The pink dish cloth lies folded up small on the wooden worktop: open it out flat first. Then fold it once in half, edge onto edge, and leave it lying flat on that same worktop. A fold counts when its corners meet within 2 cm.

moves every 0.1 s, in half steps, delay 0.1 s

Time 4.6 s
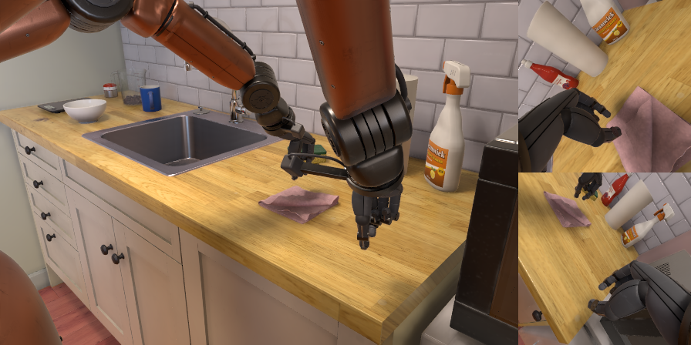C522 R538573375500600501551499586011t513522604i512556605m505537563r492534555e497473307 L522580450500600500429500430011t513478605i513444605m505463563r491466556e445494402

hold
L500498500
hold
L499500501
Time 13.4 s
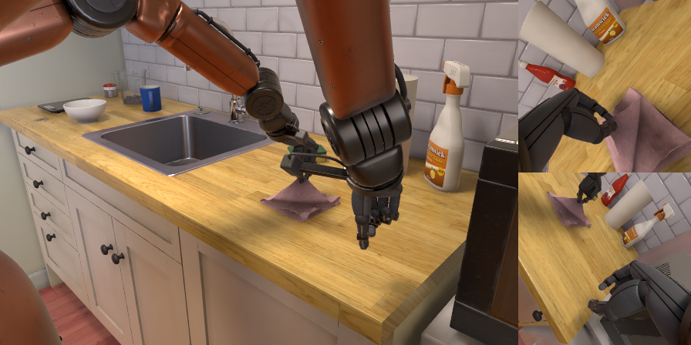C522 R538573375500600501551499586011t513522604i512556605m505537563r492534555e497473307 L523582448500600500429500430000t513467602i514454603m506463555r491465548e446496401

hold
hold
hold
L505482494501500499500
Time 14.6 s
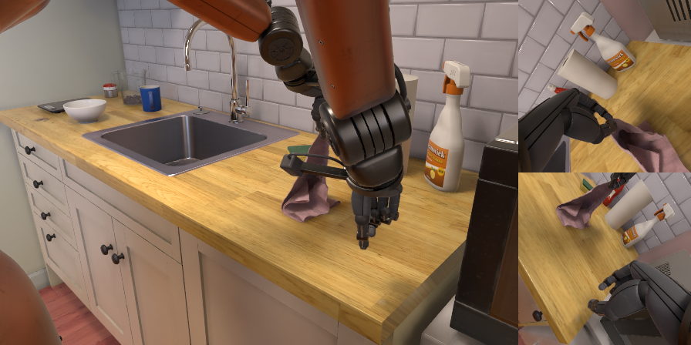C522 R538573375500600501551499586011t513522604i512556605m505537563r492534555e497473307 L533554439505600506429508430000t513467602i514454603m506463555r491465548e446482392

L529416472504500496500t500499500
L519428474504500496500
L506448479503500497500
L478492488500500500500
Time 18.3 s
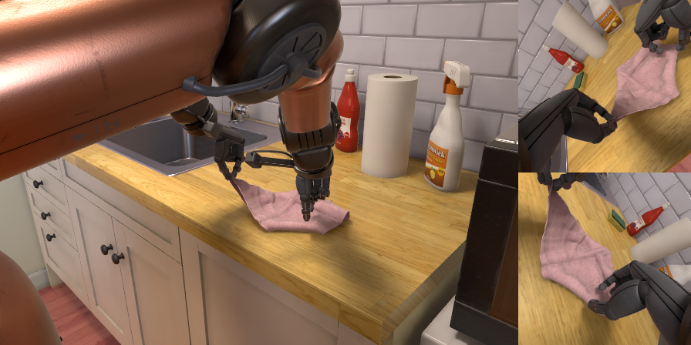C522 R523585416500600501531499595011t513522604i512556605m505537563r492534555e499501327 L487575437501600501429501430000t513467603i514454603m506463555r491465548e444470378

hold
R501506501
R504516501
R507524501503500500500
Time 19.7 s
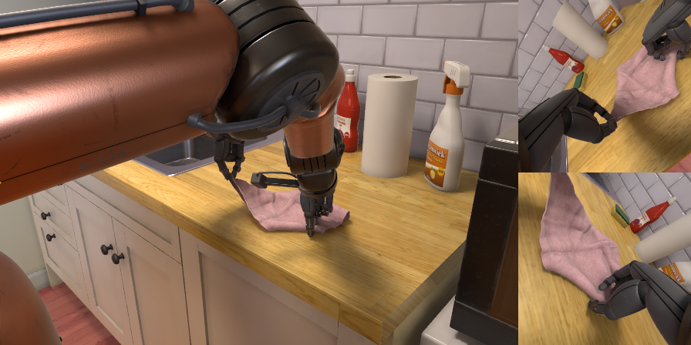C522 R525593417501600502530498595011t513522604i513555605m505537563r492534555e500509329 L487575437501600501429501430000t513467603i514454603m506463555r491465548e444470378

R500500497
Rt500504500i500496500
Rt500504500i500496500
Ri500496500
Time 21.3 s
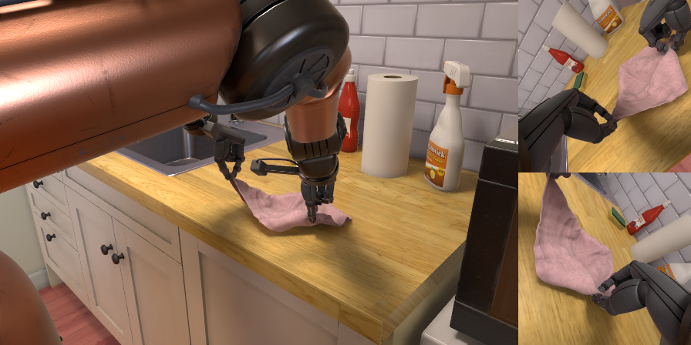C522 R525586415501600502530498595000t513533603i514545604m505537556r492534549e501503326 L487575437501600501429501430000t513467603i514454603m506463555r491465548e444470378

R498458487m500500498
R500468492m500501498r500501499
R500482494
Rr500501499
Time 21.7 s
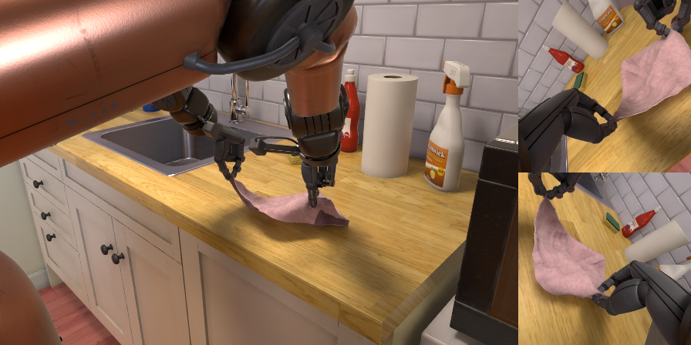C522 R524577413501600502530498595000t513533603i514545604m506537553r492535548e501496322 L487575437501600501429501430000t513467603i514454603m506463555r491465548e444470378

hold
hold
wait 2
R507490504501504499500 L507486507501500499500
R517478508506508497500 L518472516504500496500
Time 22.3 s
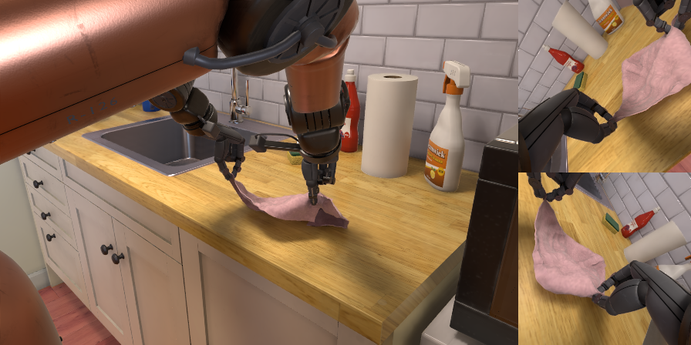C522 R524577412500600502530498595000t513533603i514545604m506538553r492536547e501496322 L487575437501600501429501430000t513467603i514454603m506463555r491465548e444470378

R529462513508512497500 L531454528507500493500
R538450518513516495500 L541438538510500493500
R543446521514518494500 L547428543511500491500
R543446524514518494500 L549428545511500488500
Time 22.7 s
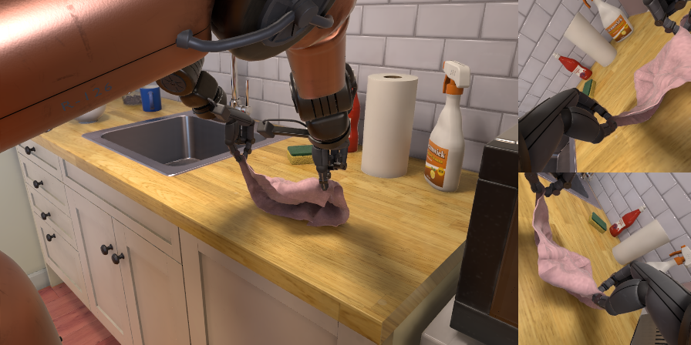C522 R530569415503600508538492592000t513533603i514545604m506538553r492536547e499493322 L494566443505600505429507430000t513467603i514454603m506463555r491465548e440467381

R545448525517518491500 L547432543511500488500
R542454525518516489500 L546440542511500488500
R534464523518510489500 L535456535509500490500
R528476520518506489500 L528468529510500493500
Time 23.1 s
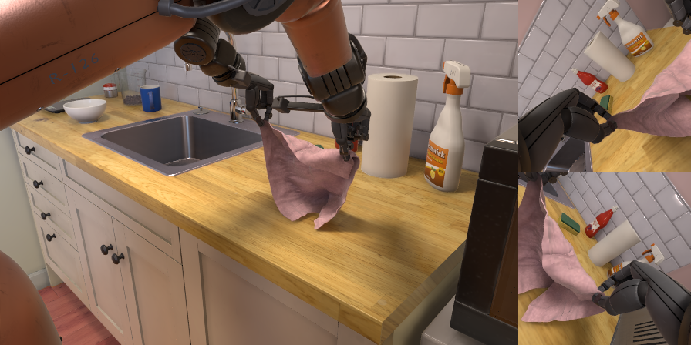C522 R540558421511598519549478585000t513533603i514545604m506538553r492536547e495489326 L504551452514598513430519431000t513467603i514454603m506463555r491465548e435465387

R525482517516506488500 L527474524508500494500
R522484517515506489500 L525476523507500493500
R522478520515506489500 L522476526507500493500
R526474519516506488500 L525476526508500491500
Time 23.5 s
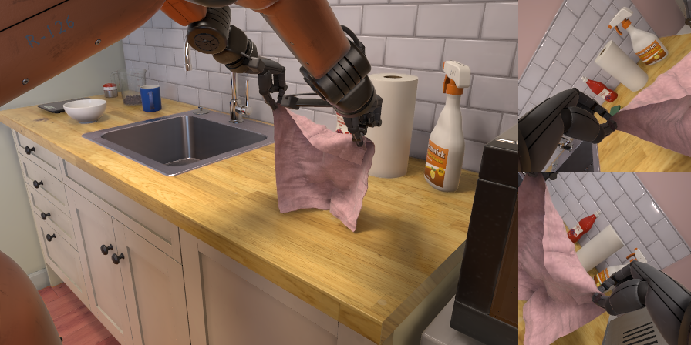C522 R546554425520593530550464579000t513533603i514545604m506538553r492536547e486487334 L510545458519596519431527432000t513467603i514454603m506463555r491465548e436467388

R529472519518506487500 L528474526508500491500
R535470524523508483500 L534466531509500490500
R541466529526510481500 L539460541512500490500
R541464535527510479500 L543460545512500490500
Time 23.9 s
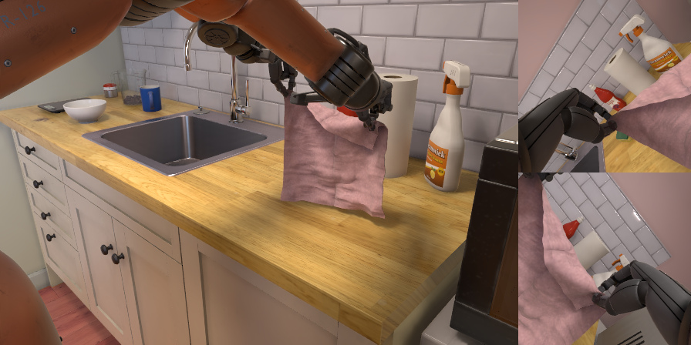C522 R552548430530586541549449570000t513533603i514545604m506538553r492536547e477491344 L517539464525594525433535434000t513467603i514454603m506463555r491465548e438470390

R540468531528510482500 L540462542511500488500
R529474524522508485500t501505499 L533468533509500490500
R519482515515506489500 L522478520507500493500
R510492507 L510486509
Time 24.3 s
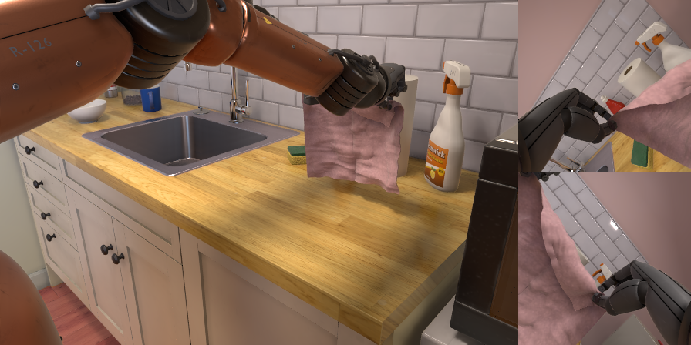C522 R560541438544572554545431556000t513533603i514546604m506538553r492536547e475504350 L526531473532589532436545438000t513467603i514454603m506463555r491465548e439477395

R504498501
hold
hold
hold
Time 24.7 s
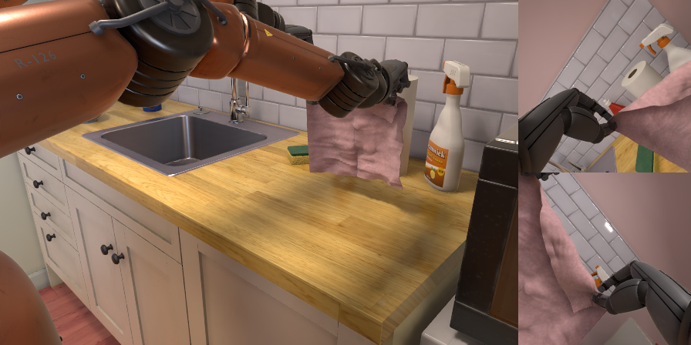C522 R562540439546570555544428554000t513533603i514546604m506538553r492536547e475507350 L527529474534588533437547438000t513467603i514454603m506463555r491465548e439478396

hold
hold
hold
hold
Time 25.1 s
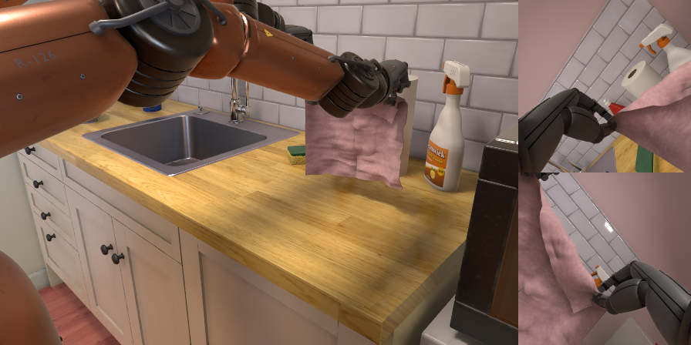C522 R562540439546570555544428554000t513533603i514546604m506538553r492536547e475507350 L527529474534588533437547438000t513467603i514454603m506463555r491465548e439478396

hold
hold
hold
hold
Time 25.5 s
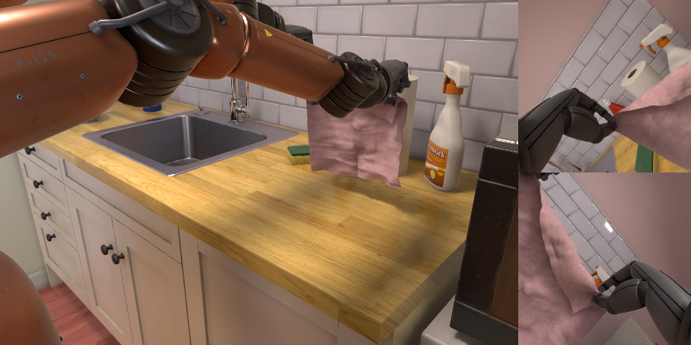C522 R562540439546570555544428554000t513533603i514546604m506538553r492536547e475507350 L527529474534588533437547438000t513467603i514454603m506463555r491465548e439478396

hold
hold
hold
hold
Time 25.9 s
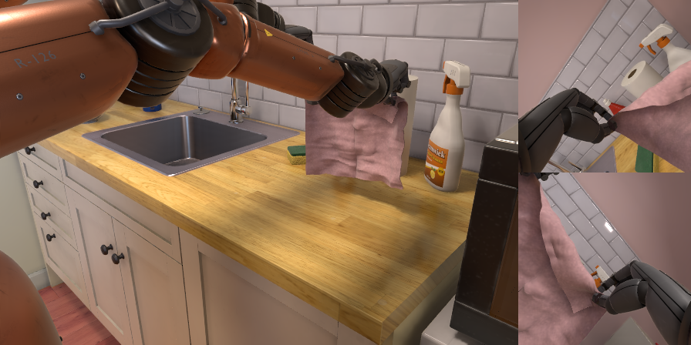C522 R562540439546570555544428554000t513533603i514546604m506538553r492536547e475507350 L527529474534588533437547438000t513467603i514454603m506463555r491465548e439478396

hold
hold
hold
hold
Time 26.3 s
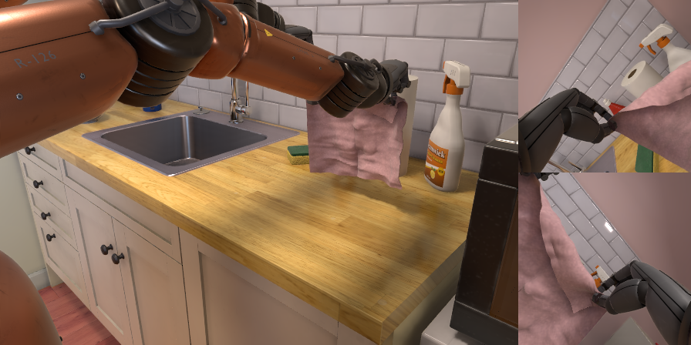C522 R562540439546570555544428554000t513533603i514546604m506538553r492536547e475507350 L527529474534588533437547438000t513467603i514454603m506463555r491465548e439478396

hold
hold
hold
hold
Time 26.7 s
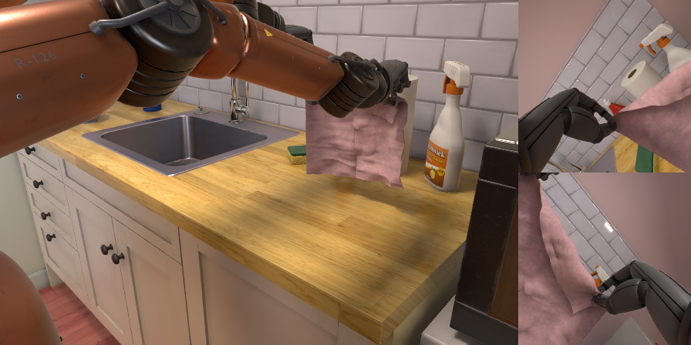C522 R562540439546570555544428554000t513533603i514546604m506538553r492536547e475507350 L527529474534588533437547438000t513467603i514454603m506463555r491465548e439478396

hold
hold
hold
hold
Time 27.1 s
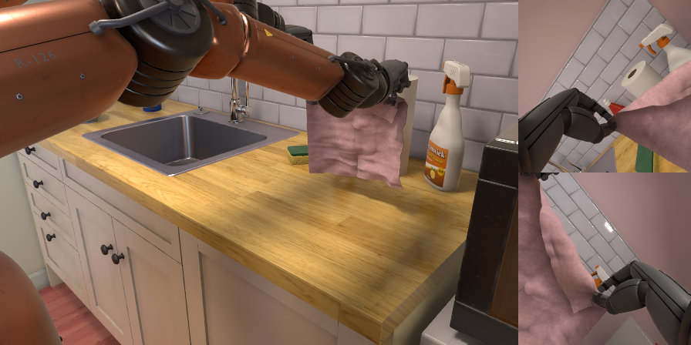C522 R562540439546570555544428554000t513533603i514546604m506538553r492536547e475507350 L527529474534588533437547438000t513467603i514454603m506463555r491465548e439478396

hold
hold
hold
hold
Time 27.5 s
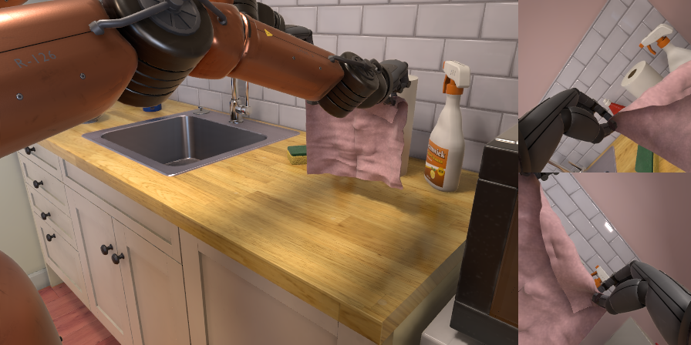C522 R562540439546570555544428554000t513533603i514546604m506538553r492536547e475507350 L527529474534588533437547438000t513467603i514454603m506463555r491465548e439478396

R494510497496500504500 L496508496499500501500
R490526493489500509500 L491520492497500503500
R484544488481500515500 L487532485495500506500
R481556482475500521500 L481540480493500507500
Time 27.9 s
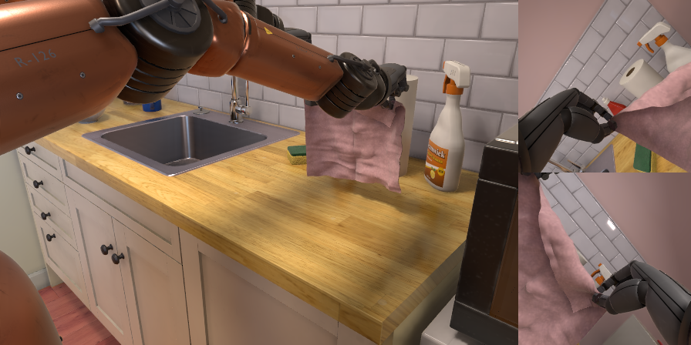C522 R561543438544573553547432556000t513533603i514546604m506538553r492536547e475506350 L526532474533589532437546438000t513467603i514454603m506463555r491465548e440478396

R474552478473500524500 L472540474492500509500
R469546472471500522500 L467538467491500510500
R462536465473498521500 L462534462488500510500
R457532461474498522500 L459532456488500510500
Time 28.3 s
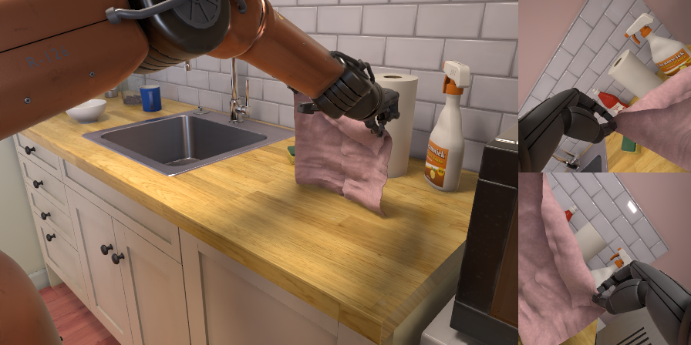C522 R555555433531588537557452567000t513533603i514546604m506538553r492536547e480499345 L521540468527593527434538435000t513467603i514454603m506463555r491465548e440475392

R457530461475498521500 L457536455489500512500
R462528462477498519500 L457542455489500512500
R463530463479498516500 L457550455488500510500
R465532465481498515500 L454556455488500510500
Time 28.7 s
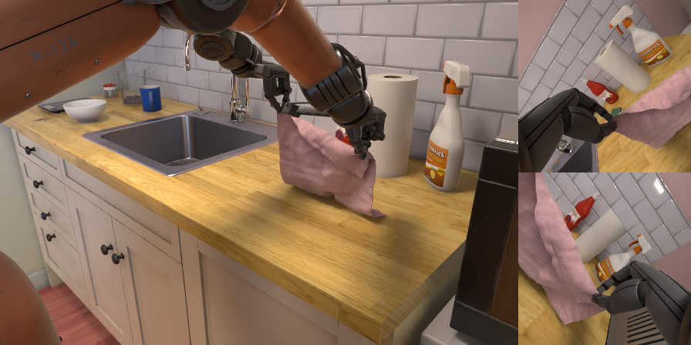C522 R546562424517597520561474575000t513533604i514546604m506538553r492536547e486492337 L511549459519596519431527433000t513467603i514454603m506463555r491465548e439470388

R465534465481498515500 L453558454489500512500
R467534465481498515500 L453558454489500512500
R469534463482498513500 L454558452491500510500
R467532465482498513500 L456558454491500510500e520508475
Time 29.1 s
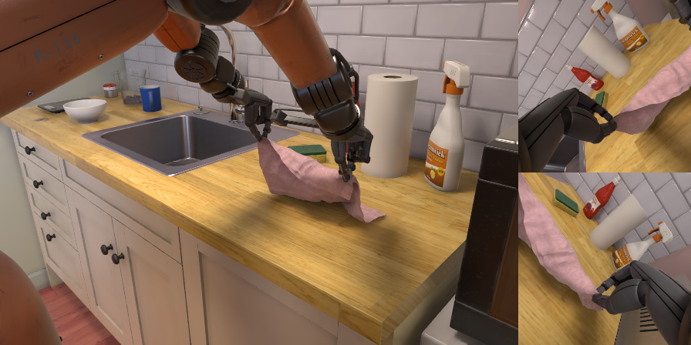C522 R538569417505600507562492578000t513533604i514546604m506538553r492536547e489489334 L501561449511599511429515431000t513467603i514454603m506463555r491465548e441469383

R467532467484498515500 L456558454489500512500e519510479
R470532467484498515500 L456554457488500510500
R475526471485498511500 L465544465490500507500
R482518481490500507500 L475532474495500506500
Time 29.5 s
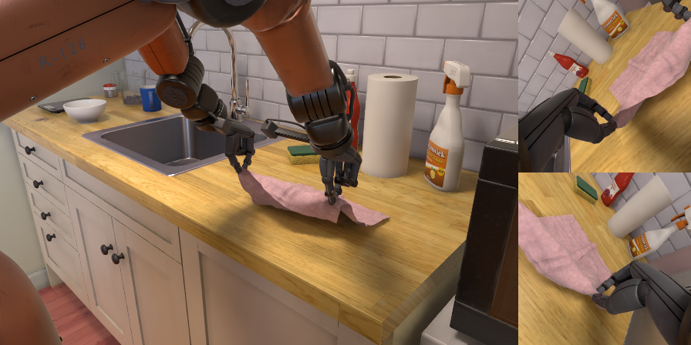C522 R531577409495600494561508579000t513533604i514546604m506538553r492536547e491489331 L491574439503600503429505430000t513467603i514454603m506463555r491465548e445471379

R490510491 L485516486
R497504494499500501500 L496504496
hold
R500498500
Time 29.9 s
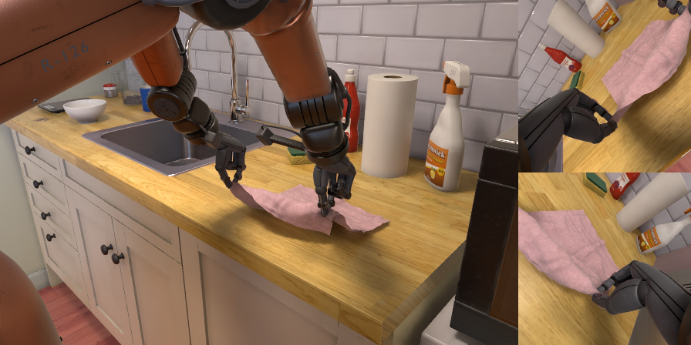C522 R529579406491599489560514579000t513533604i514546604m506538553r492536547e491490331 L488579436501600501428501430000t513467603i514454603m506463555r491465548e447473377

hold
hold
R496510499494504503500 L493508493
R493520499489506509500 L485516486
R492528503488506510500 L485524484
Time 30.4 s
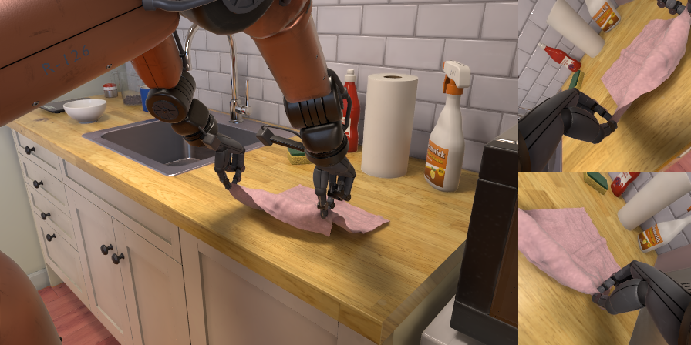C522 R528581406489599487561517577000t513533604i514546604m506538553r492536547e491490331 L487580435501600501429501430000t513467603i514454603m506463555r491465548e447473377

R499532507490506507500 L488528486
R506530517496504502500 L496530496
R514524523503502497500 L503528506
R514520523 L506522508
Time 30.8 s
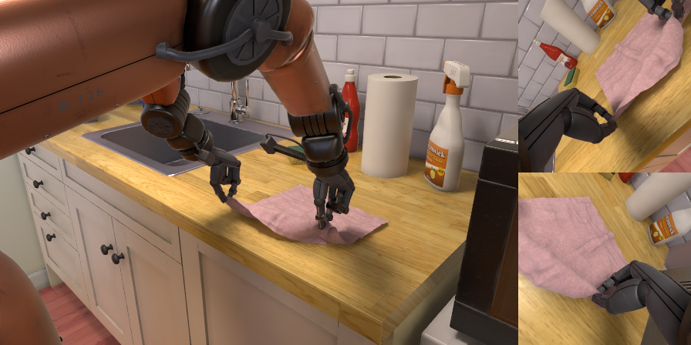C522 R528587408485597482563523574000t513533604i514546604m506538553r492536547e492499335 L485586433501600501428501430000t513467603i514454603m506463555r491465548e452477374

R513516518503500497500 L507516507
R507508510503500497500 L504508501
L500502500
hold
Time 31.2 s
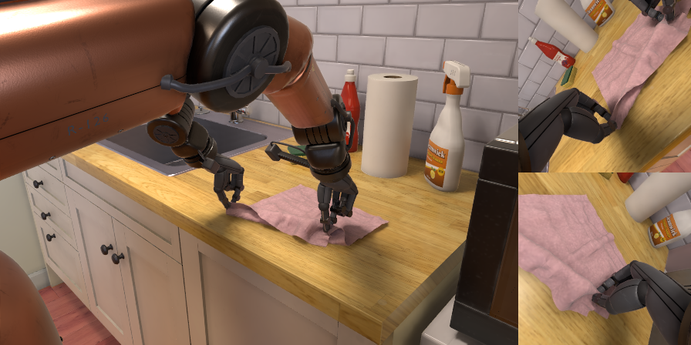C522 R531590411487598484564521574000t513533604i514546604m506538553r492536547e491505338 L486589434501600501428501430000t513467603i514454603m506463555r491465548e453481376

hold
hold
R495502493 L497504497
R492506485 L493506493
R488506481501500499500 L490508491
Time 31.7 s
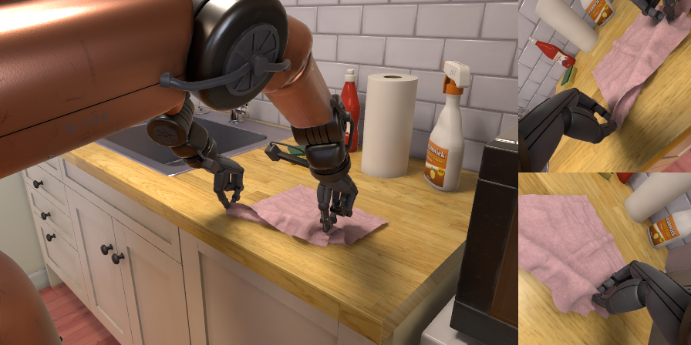C522 R530590411487598484564521574000t513533604i514546604m506538553r492536547e491505337 L486590434501600501428501430000t513467603i514454603m506463555r491465548e454482375

R485508475503500497500 L490508491
R481506474507502495500 L490508491e509508487
R479504473510504493500 L491506489e508508488
R478502471511504491500 L490504488e505504488
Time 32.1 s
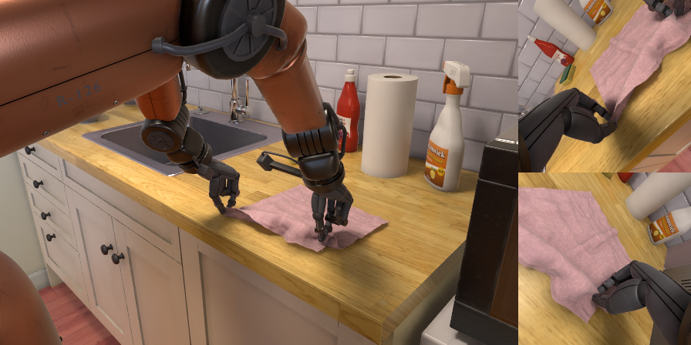C522 R527592406489599487565517574000t513533604i514546604m506538553r492536547e490498336 L484591432501600501429501430000t513467603i514454603m506463555r491465548e455483373

R478502471509502490500 L488502489e504502490
R481502474508502491500 L491502492e504502493
R488500481507502495500 L494502495e503500494
R494500489503502497500 Le503502497
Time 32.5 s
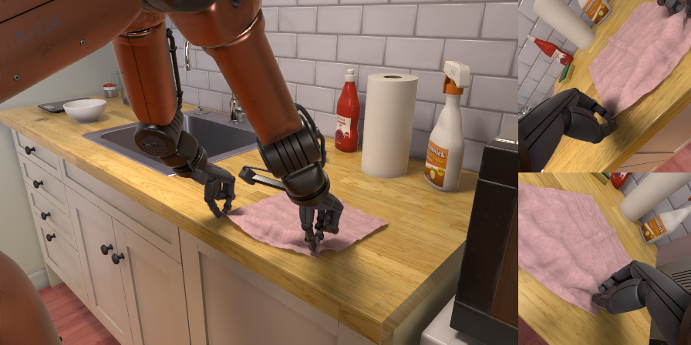C522 R523593401495600495567507574000t513533604i514546604m506538553r492536547e479488341 L482592430501600501428501430000t513467603i514454603m506463555r491465548e456484371

hold
hold
R500500500500500500500 L499500499
hold
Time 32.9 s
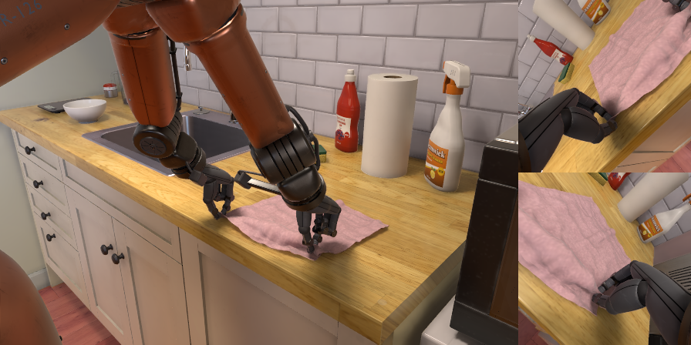C522 R522593399496600496568505573000t513533604i514546604m506538553r492536547e476487343 L482592430501600501428501430000t513467603i514454603m506463555r491465548e456484371

hold
hold
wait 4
R499502499503504497500e489500506
R499502499505506494500
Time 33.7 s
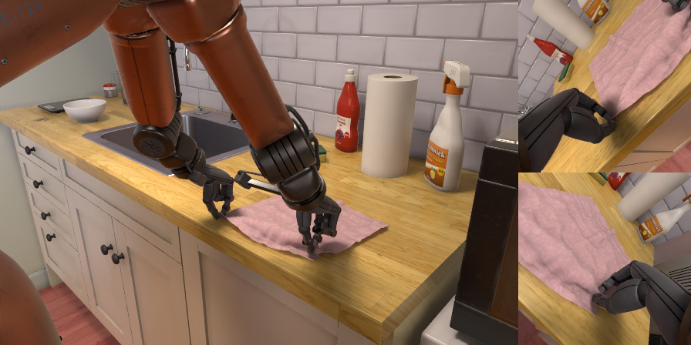C522 R522593400496600496568505573000t513533604i514546604m506538553r492536547e476488343 L481593430501600501428501430000t513467603i514454603m506463555r491465548e456484371

hold
hold
Re508498494
hold
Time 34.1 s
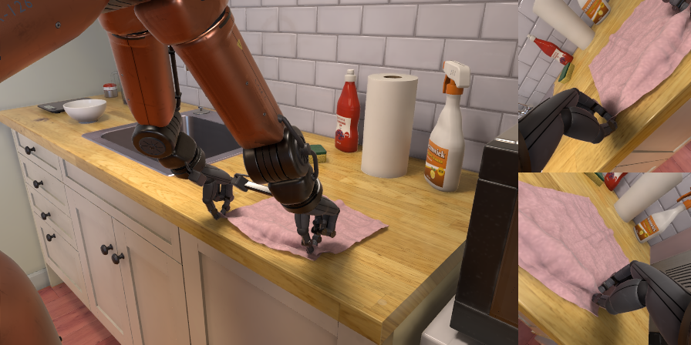C522 R522593400499600498569502572000t513533604i514546604m506538553r492536547e472488345 L481592430501600501428501430000t513467603i514454603m506463555r491465548e456484371

L500500500
hold
Re510498493
hold
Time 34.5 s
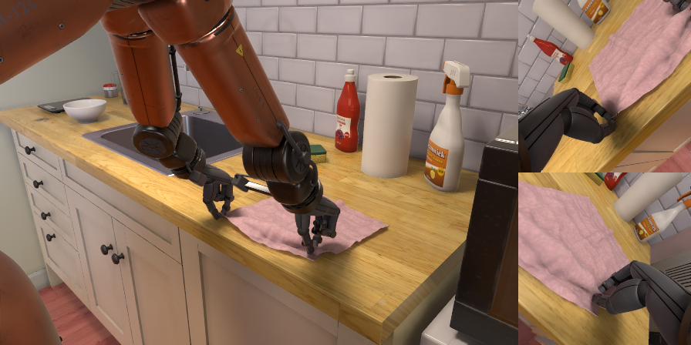C522 R522593400499600498569502572000t513533604i514546604m506538553r492536547e474488344 L481593430501600501428501430000t513467603i514454603m506463555r491465548e456484371

R500502497503504500500t500501499i500499499m500499501r500500501
R497502497506506497500t500489501i499511501m500499504r500499504
R497502497t500478501i499522501m500500505r500498506
R497500497501504499500t500476501i499524501m500499507r500499505
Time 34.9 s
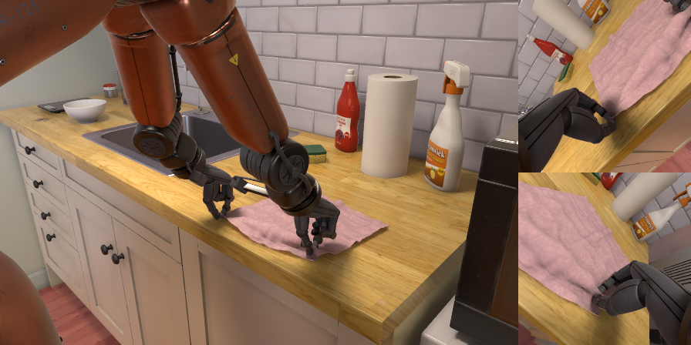C522 R522594399500600501571499570002t513529604i513550604m506537555r492535549e475487344 L481593430501600501428501430000t513467603i514454603m506463555r491465548e456484371

R498502496t500479500r500499505
R496502496500502500500t500485499i500507500m500500504
R496502496500502500500t500489499m500500502
R496500496500504500500r500500501
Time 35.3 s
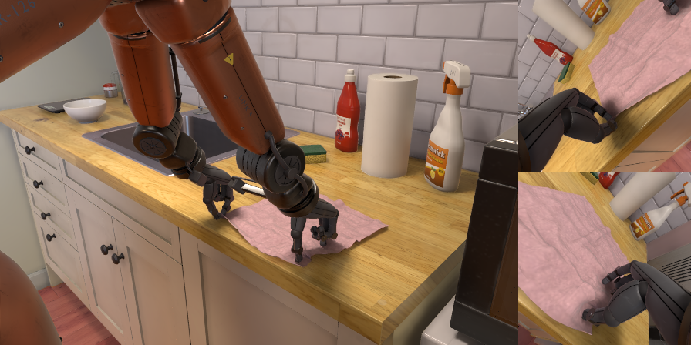C522 R521593399500600501573499569035t513506604i513570605m506537561r492534555e474487344 L481593430501600501428501430000t513467603i514454603m506463555r491465548e456484371

hold
R497500497499502499500t500502500i500497500 Li500501500
R497500497t500509501i500493500m500500499r500500499 Lt500501501i500499501m500500501r500500501
R496500496500502500500t500513501i500490500m500500497r500500497 Lt499505501i499495501m500500502r500501504e496494507
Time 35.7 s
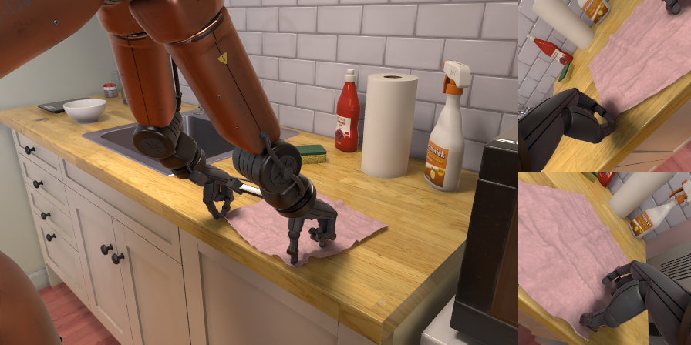C522 R521594398501600500574499567038t513502604i513570605m506536562r492534555e472487345 L481593430501600501428501430000t513467603i514454603m506463555r491465548e456484371

R496500496501504501500 L499498499t499509502i499491502m500500506r500502506
R497500497m500500497 L499498499t500509501m500500504r500502506e493492510
R497502497500502500500t500505500i500497500m500500497r500500498 L497498497
R497502497 Li500498500m499500502r500500502
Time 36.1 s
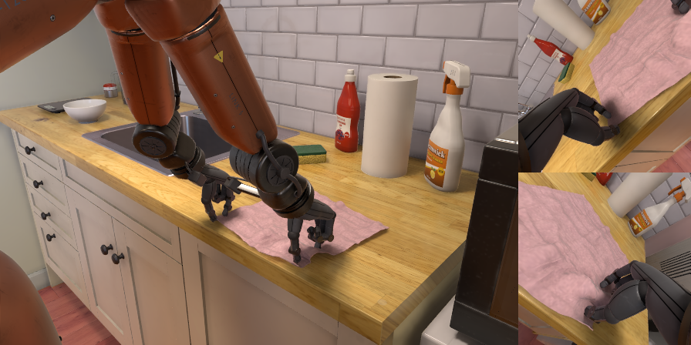C522 R520593397500600501575499566023t512513605i513561605m506537559r492534552e471486345 L481592430501600501428501430008t513475604i513446605m506463559r491467555e455483372

R497500497500502500500m500500499r500501499 L499498499
R497500497500504500500t501502500i500499500m500500501 L497498497t500501500
R497500497i500499500m500500502r500500501 Lm500500502
R497500497t501502500m500500502r500499502 L497500497
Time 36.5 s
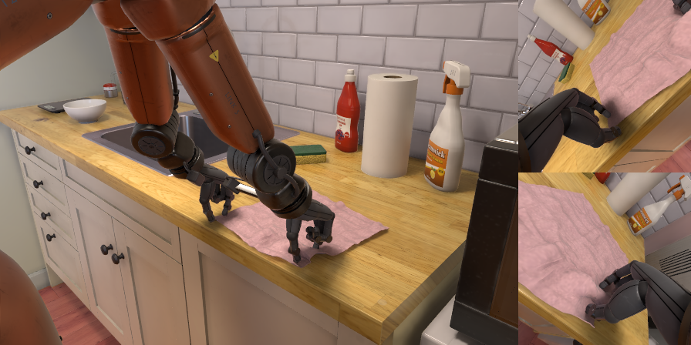C522 R519593397500600501577499564020t512516604i513559605m506537557r492535551e470486346 L481592429501600501428501430011t513477604i513444605m505463561r491467556e455482372

R499496499i500499500m500500502 L497496497
R499490499i500498500m500500502r500500502 L499490499
R497482497501502499500t500506499i500494499m500500501r500500501 L500484500
R496476496t500509498i501491498m500500498r500501498 L500482500
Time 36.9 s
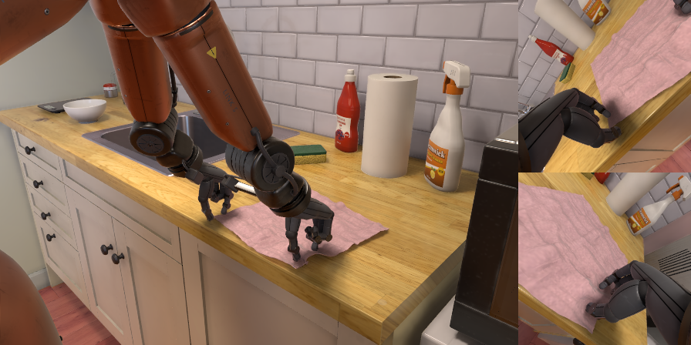C522 R519592396500600501577499564017t513517604i513558605m506536560r492534553e469485345 L480591429501600501429501430011t513477604i513444605m505463562r491467556e455481372

R494478495500500500500t500505500i500499500m500500502r500500502 L501482501500504500500
R493484493i500499500r500500502 L504486504500506500500
R491488492t500497501i499504501 L507488507500506500500
R491486492t500499501r500500501 L507488507500508500500
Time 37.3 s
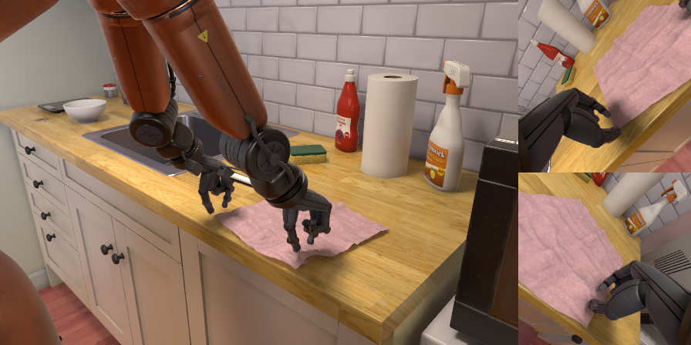C522 R518588395500600501577499563009t513523604i513554605m506536561r492534555e468481344 L481588430501600501427501432011t513477604i513444605m505463562r491467556e452478373

R491486492 L507488507500508500500
R491486492t500501500e498486490 L507488507500506500500
R494488492e500488492 L507488507500506500500
R494490492e498490493 L506490505500506500500
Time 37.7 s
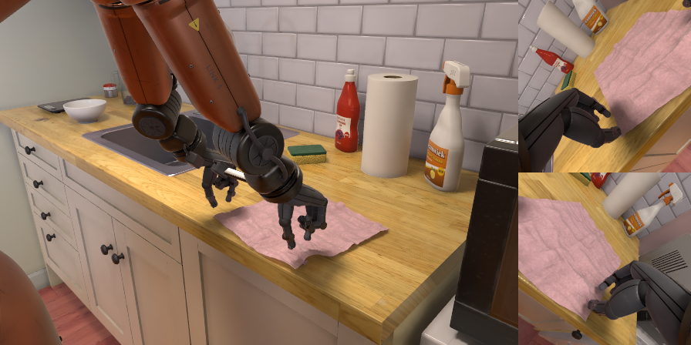C522 R516585394501600501577499564011t513522605i513556605m506536562r492534555e467478343 L483585431500600501423501436011t513477604i513444605m505463562r491467556e450476376

Re497494497 L503494503
R497498497 L500498500
hold
R500498500
hold
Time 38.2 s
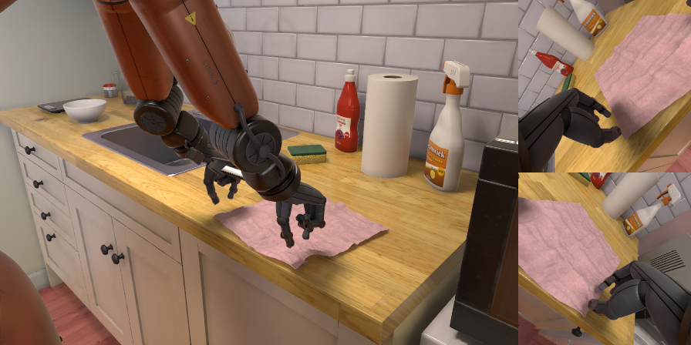C522 R515584393500600501577499564011t513523604i513556605m506536562r492534555e466476342 L483584432500600501422501438011t513477604i513444605m505463562r491467556e448475377

R500506500500502500500 L500506500500502500500
R503518497499504501500 L501518501
R504526496499504501500 L503528503499502501500
R505532494499504501500 L504532504
